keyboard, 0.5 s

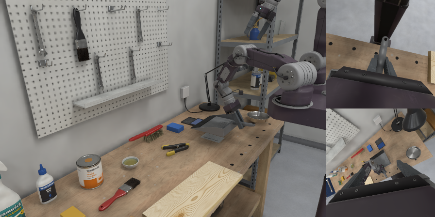R 499 113 1424, -41 91 11, 80 29 52, 110. L 423 592 1254, 42 84 -34, -63 0 -77, 22. Camera 710, -1 35 94, 100 3 0

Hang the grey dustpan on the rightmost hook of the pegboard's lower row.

L> a22 r29 w15 i8 e12 j2 x22
